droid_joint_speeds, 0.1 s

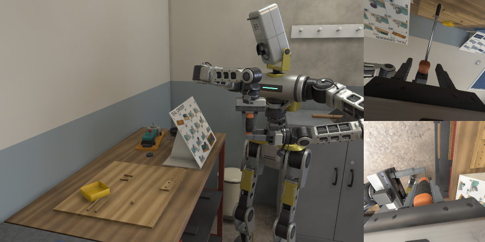R joints 104 6 -90 85 -76 93 49, 409 46 243, -1 0 -100, 50 -86 0, 29. L joints 61 63 -90 128 -86 -15 150, 409 47 216, 50 -87 0, 87 50 -1, 60. Torso joints 467. Base. Camera 1433 539 584, -74 -61 -27, -63 77 -1

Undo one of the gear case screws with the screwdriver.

[0.03, 0.07, -0.01, 0.04, -0.01, 0.00, 0.10, 1.00, 0.00, 0.00, 0.00, 0.00, 0.00, 0.00, 0.00, 0.45, 0.000, 0.000, 0.000, 0.00]
